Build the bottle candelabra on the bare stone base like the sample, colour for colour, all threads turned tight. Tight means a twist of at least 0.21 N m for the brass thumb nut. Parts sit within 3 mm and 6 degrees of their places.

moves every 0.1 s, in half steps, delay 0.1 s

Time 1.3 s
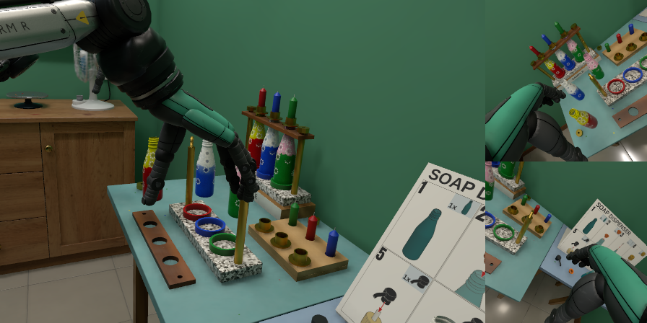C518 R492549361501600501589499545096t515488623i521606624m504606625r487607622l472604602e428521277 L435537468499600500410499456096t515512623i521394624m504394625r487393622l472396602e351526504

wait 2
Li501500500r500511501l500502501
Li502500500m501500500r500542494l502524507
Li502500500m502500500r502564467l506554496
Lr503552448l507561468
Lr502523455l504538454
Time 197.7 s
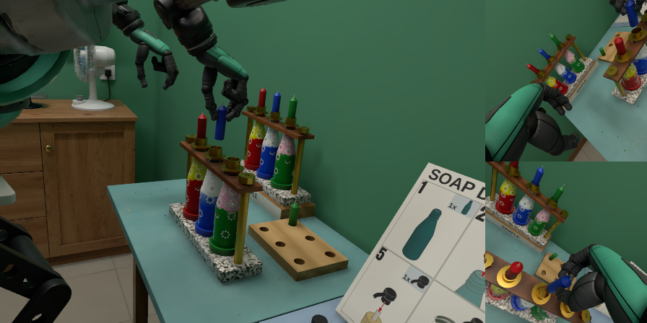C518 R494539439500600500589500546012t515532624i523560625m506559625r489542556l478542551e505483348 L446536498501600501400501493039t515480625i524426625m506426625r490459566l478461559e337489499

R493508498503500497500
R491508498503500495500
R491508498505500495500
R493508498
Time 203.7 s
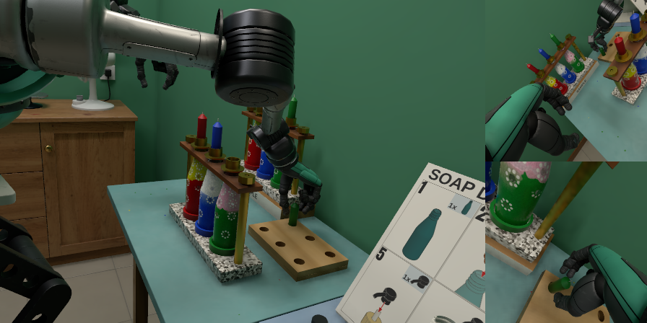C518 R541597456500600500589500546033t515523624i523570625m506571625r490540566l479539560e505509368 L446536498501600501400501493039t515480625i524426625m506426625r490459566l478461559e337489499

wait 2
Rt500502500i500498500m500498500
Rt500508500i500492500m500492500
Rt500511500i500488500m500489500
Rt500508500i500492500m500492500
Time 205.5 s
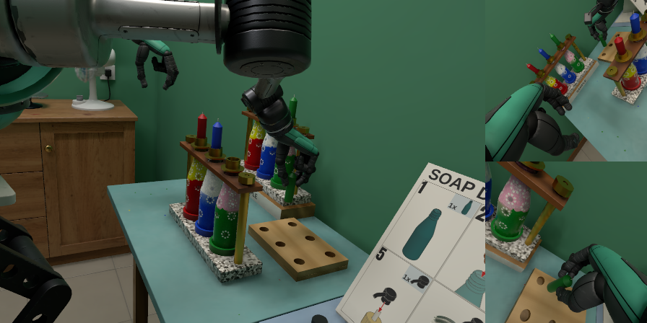C518 R533572448500600500592499540013t515533623i524561625m506561624r490540558l479540553e507497354 L446536498501600501400501493039t515480625i524426625m506426625r490459566l478461559e337489499

R448420449498512500500t501510497m500495498r500501499l500501499e497464453
R448420449498512500500t501511497i499493498
R447418451499512502500m499494498r499501499l500501499
R447418451499510502500
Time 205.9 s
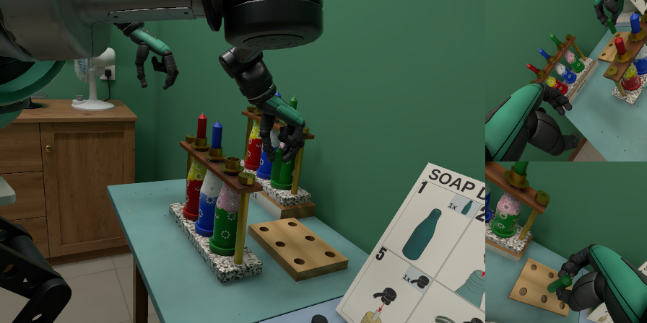C518 R522555438501600501595499532013t515533624i524561626m507561624r490541557l478541551e506490344 L446536498501600501400501493039t515480625i524426625m506426625r490459566l478461559e337489499

R446422449498510500500
R446428449498510500500m500495498r500502500
R447436451498510500500e490478469
R454458456498508500500e490482478
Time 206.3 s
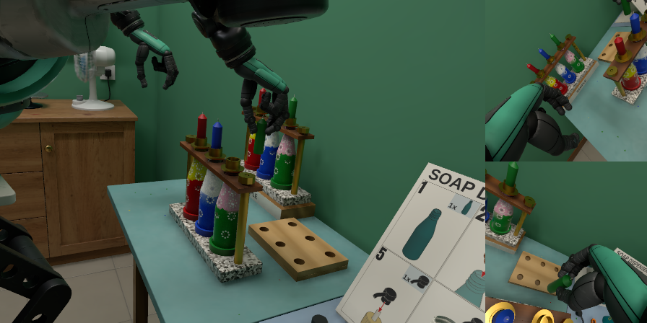C518 R511539428500600501597499525013t515533624i524561625m506560624r490543556l478542551e504486336 L446536498501600501400501493039t515480625i524426625m506426625r490459566l478461559e337489499

R462482464498506500500e493490481
R473508476
R486524487499502502500t501509498i499494498m500496499
R495520495t501507498i499495498m500497499
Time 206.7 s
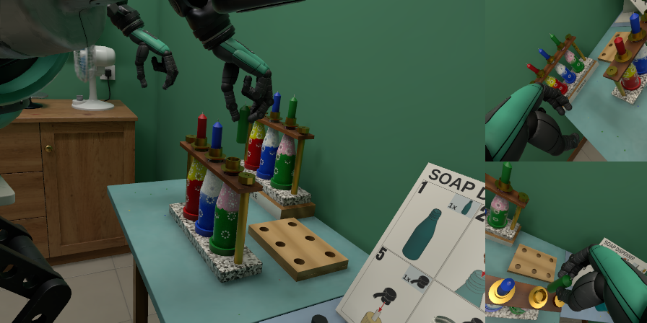C518 R504537421501600500598500522013t515533624i524561625m506560624r490543556l478542551e504486333 L446536498501600501400501493039t515480625i524426625m506426625r490459566l478461559e337489499

hold
R498502500t501508498
hold
hold
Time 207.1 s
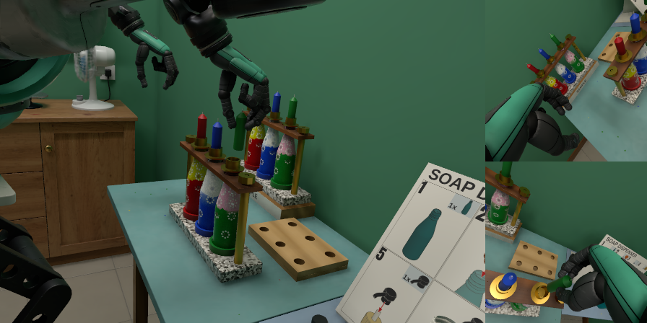C518 R503539421500600500598500521013t515532624i524561625m506560625r490543556l478542551e504486333 L446536498501600501400501493039t515480625i524426625m506426625r490459566l478461559e337489499

R498502500
R496506501500500498500
R495508503
R495508503
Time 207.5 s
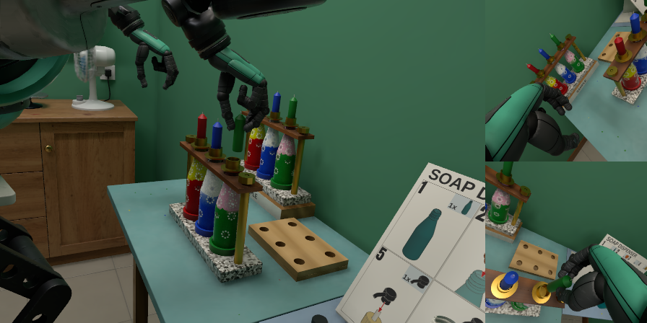C518 R503540421501600499598500521013t515532624i524561625m506560625r490543556l478542551e504486334 L446536498501600501400501493039t515480625i524426625m506426625r490459566l478461559e337489499

R494508501
R494508501498500499500
R494508501
R497508503
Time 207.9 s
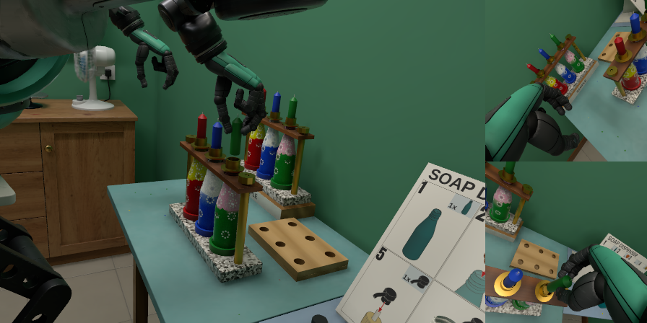C518 R502542422501600498598499521013t515532624i524561625m506560625r490543556l478542551e504487336 L446536498501600501400501493039t515480625i524426625m506426625r490459566l478461559e337489499

R498508500
R498508500
R498510499
R500510500
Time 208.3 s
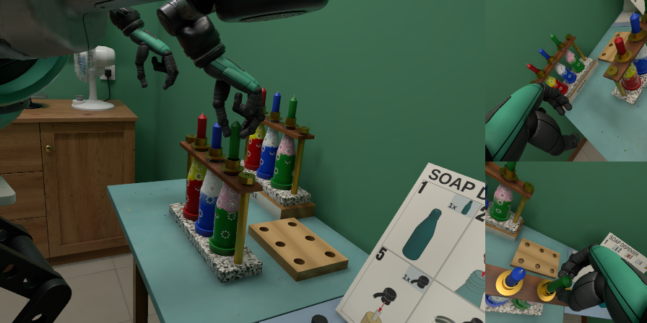C518 R501544422501600498598499521013t515532624i524561625m506560625r490543556l478542551e505487337 L446536498501600501400501493039t515480625i524426625m506426625r490459566l478461559e337489499

R500508500
R500508500
R500510500
R500510500
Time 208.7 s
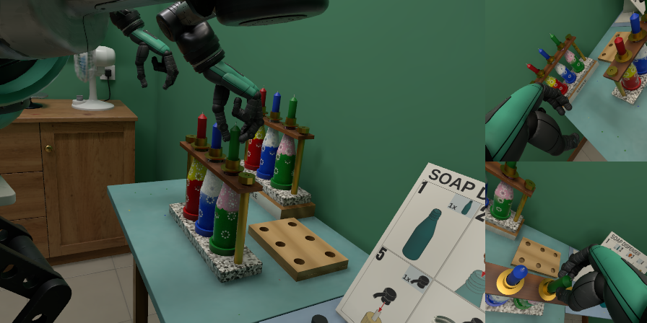C518 R501546422501600498598499521013t515532624i524561625m506560625r490543556l478542551e505488337 L446536498501600501400501493039t515480625i524426625m506426625r490459566l478461559e337489499

R500508500
R500508500
R500510500
R500510500
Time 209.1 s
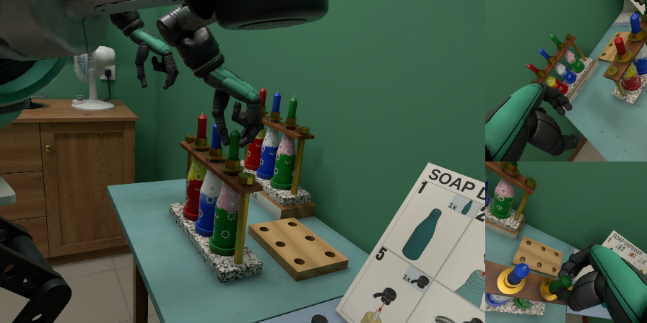C518 R501548422501600498598499521013t515532624i524561625m506560625r490543556l478542551e505489337 L446536498501600501400501493039t515480625i524426625m506426625r490459566l478461559e337489499

hold
R500498500
Rt501510497m500496498
R500500500
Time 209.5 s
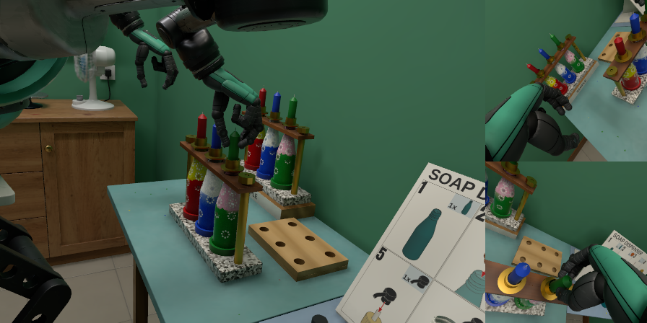C518 R501548422501600498598499521013t515532624i524561625m506560624r490543556l478542551e505489337 L446536498501600501400501493039t515480625i524426625m506426625r490459566l478461559e337489499

hold
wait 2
Rt501506498i499497499m500497499
R500498500t500502500i500499500m500499500
R500496500t500499500i500501500m500501500
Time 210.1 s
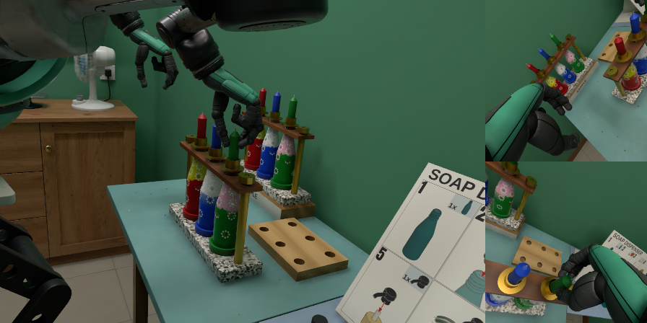C518 R501548422501600498598499521013t515532624i523561625m506560624r490543556l478542551e505489337 L446536498501600501400501493039t515480625i524426625m506426625r490459566l478461559e337489499

Rt500499500i500501500m500502500
R500496500t500498500i500502500m500502500
R500492500t500498500i500503500m500503500
R500478500t500494500i500506500m500506500r500499502l500499501
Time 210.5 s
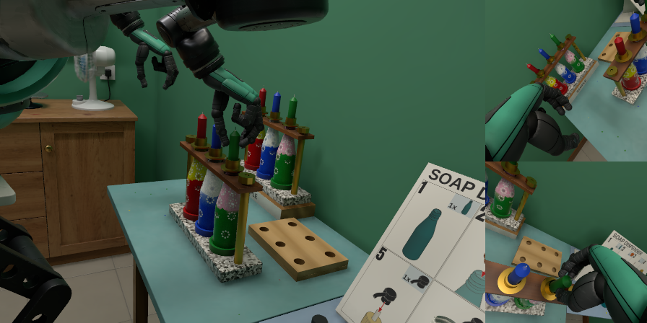C518 R501548422501600498598499521018t515530624i524563625m506562625r490543556l478542551e505489337 L446536498501600501400501493039t515480625i524426625m506426625r490459566l478461559e337489499

R500462500t500489500i500511500m500512500r500498503l500498504
R501450498t500486500i500514500m500514501r500498506l501497504
R503448495m500511501l501499505
R511452487r500500504
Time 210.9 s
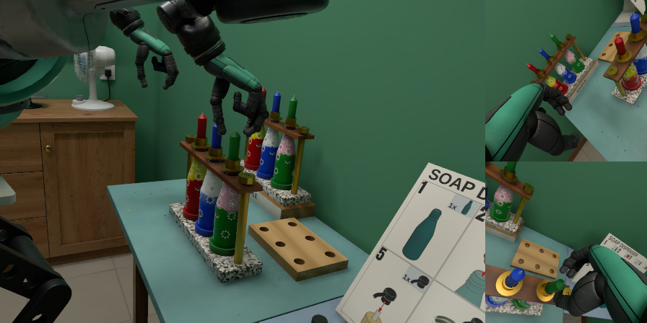C518 R501540422501600499598499521042t515518624i524576625m506576625r490541561l478539554e504486335 L446536498501600501400501493039t515480625i524426625m506426625r490459566l478461559e337489499

R521460478r500500502l501499503
R533466467r500500502l500500502
R541468457r500500502l500500502
R553470446
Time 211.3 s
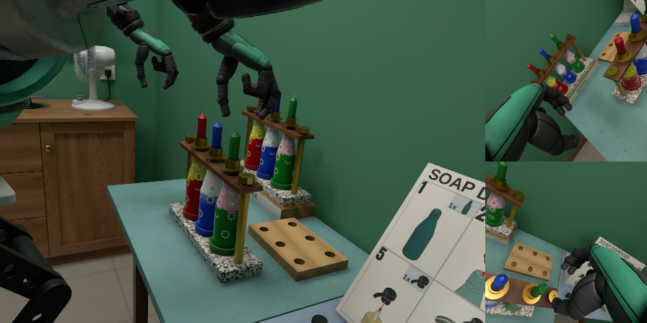C518 R507531416501600498598499521049t515515624i524579625m506579626r490541564l479539558e502488327 L446536498501600501400501493039t515480625i524426625m506426625r490459566l478461559e337489499

R561474438r500499501
R564476435r500499501
R563476437
R551480448
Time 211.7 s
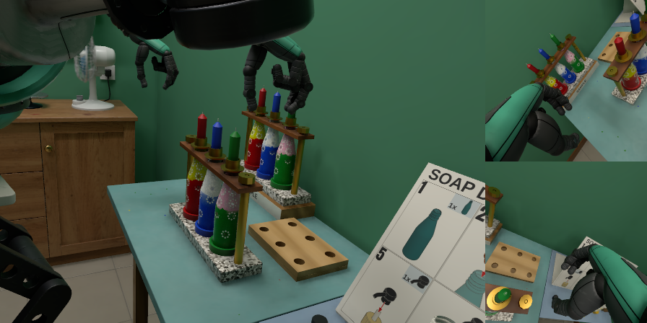C518 R519526403501600499598499521050t515515624i524579625m506579626r490540566l478539559e497494313 L446536498501600501400501493039t515480625i524426625m506426625r490459566l478461559e337489499

R535486465
R518492481
hold
hold
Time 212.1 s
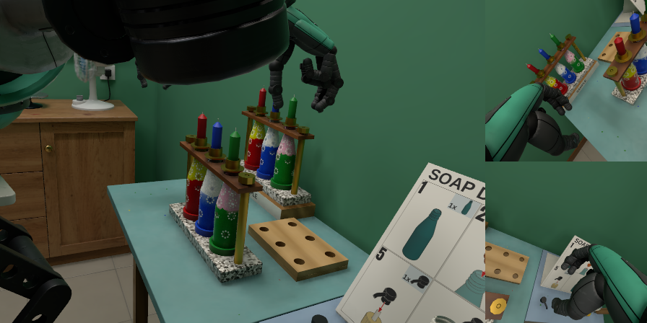C518 R526523396501600498598499521050t515515624i524579625m506579626r490540566l478539559e494496309 L446536498501600501400501493039t515480625i524426625m506426625r490459566l478461559e337489499

hold
hold
hold
hold
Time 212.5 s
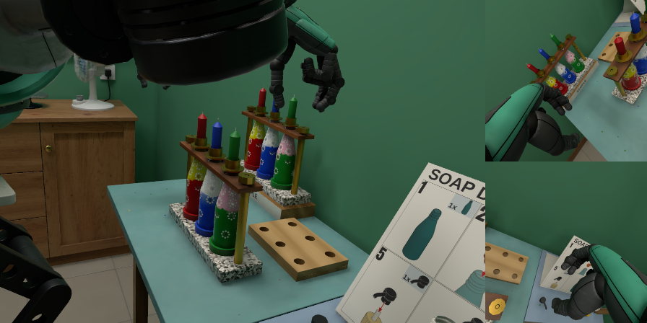C518 R526523397501600498598499521050t515515624i524579625m506579626r490540566l478539559e494496309 L446536498501600501400501493039t515480625i524426625m506426625r490459566l478461559e337489499

hold
hold
hold
hold
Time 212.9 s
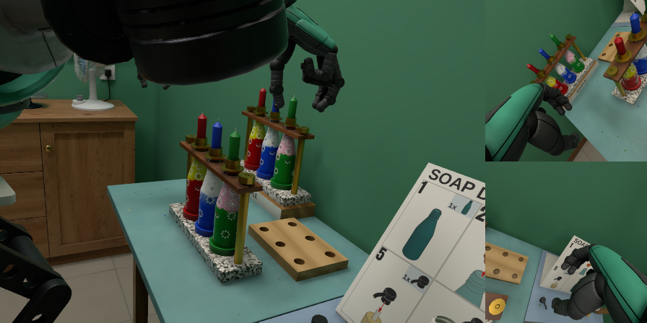C518 R526523397501600498598499521050t515515624i524579625m506579626r490540566l478539559e494496309 L446536498501600501400501493039t515480625i524426625m506426625r490459566l478461559e337489499

hold
hold
hold
hold
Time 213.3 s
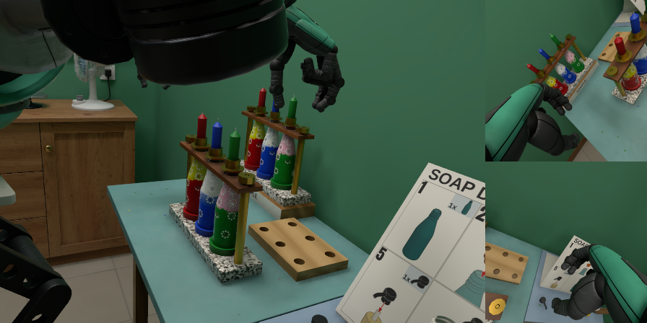C518 R526523397501600498598499521050t515515624i524579625m506579626r490540566l478539559e494496309 L446536498501600501400501493039t515480625i524426625m506426625r490459566l478461559e337489499

done
